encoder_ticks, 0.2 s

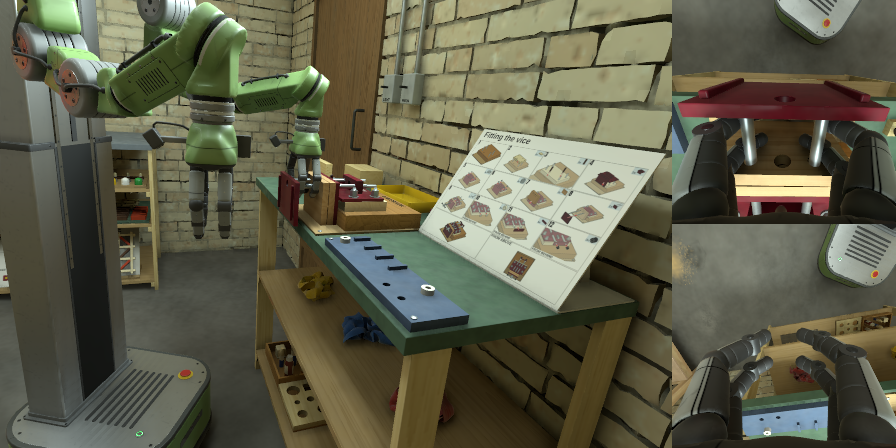R joints 26 -11 71 51 123 145 -14, 469 -386 960, -1 0 -100, -35 94 1, 27, tips 18 -22 147, 18 22 147, -18 22 147, -18 -22 147. L joints -18 -7 73 36 46 -128 3, 512 56 926, -2 0 -100, -48 88 1, 48, tips 18 38 145, 18 -27 144, -18 -27 144, -18 26 144. Torso joints 770. Base. Camera 717 -942 1153, -11 95 -29, 99 14 8
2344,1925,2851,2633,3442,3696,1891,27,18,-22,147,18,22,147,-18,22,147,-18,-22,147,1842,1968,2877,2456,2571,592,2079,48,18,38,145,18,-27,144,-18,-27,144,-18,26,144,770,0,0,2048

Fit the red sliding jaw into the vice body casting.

2345,1923,2851,2634,3443,3696,1890,27,18,-22,147,18,22,147,-18,22,147,-18,-22,147,1843,1967,2886,2452,2580,583,2087,34,18,14,140,18,6,133,-18,7,132,-18,-5,133,771,0,0,2048
